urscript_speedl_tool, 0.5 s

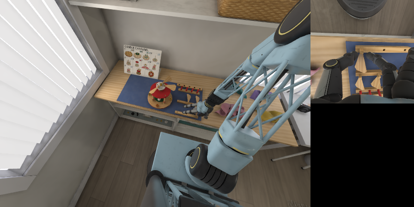R 371 829 382, -9 100 2, -96 -9 26, 22, tips 0 -24 176, 30 125 157, 0 22 178, -30 125 157. Base. Camera 899, 0 86 51, 100 0 0

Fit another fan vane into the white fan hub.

speedl(in_tool([-0.001, -0.003, 0.023, 0.00, 0.00, 0.00]), a=5)
rq_move(217)
set_thumb([0.000, 0.000, 0.000])
set_index([0.000, 0.000, 0.000])
set_middle([0.000, 0.000, 0.000])
set_ring([0.000, 0.000, 0.000])
set_base([0.000, 0.000, 0.000])
